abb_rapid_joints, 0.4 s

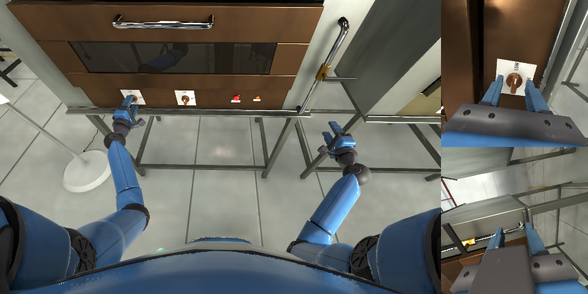R joints 40 2 109 57 -49 38, 575 -445 993, 99 0 -15, -15 1 -99, 47. L joints 27 17 83 70 -29 21, 715 425 995, 100 0 0, 0 2 -100, 47. Torso joints 647. Camera 102 2 1560, 55 1 -83, 2 -100 0
T_ROB_R: MoveAbsJ [39.9,1.6,109.3,56.9,-49.0,38.3], vmax, fine, tool0;
T_ROB_R: g_MoveTo 46.6;
T_ROB_L: MoveAbsJ [27.0,17.3,83.3,69.8,-29.0,21.5], vmax, fine, tool0;
T_ROB_L: g_MoveTo 46.9;
Set_torso [646.6];

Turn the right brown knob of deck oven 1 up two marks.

T_ROB_R: MoveAbsJ [39.9,1.6,109.2,56.9,-48.9,38.3], vmax, fine, tool0;
T_ROB_L: MoveAbsJ [22.9,8.8,95.0,60.7,-26.6,10.2], vmax, fine, tool0;
